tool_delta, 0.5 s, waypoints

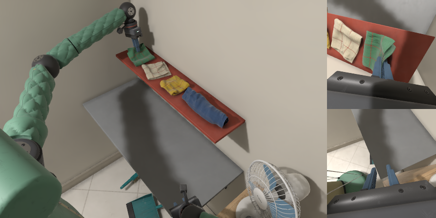R 68 990 425, -15 79 59, 90 -15 42, 29. L -146 793 1222, 20 95 -25, -58 32 75, 4. Base. Camera 1164, 0 72 69, 100 0 0

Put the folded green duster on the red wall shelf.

R500500500 L499526510508499500496 B500500500
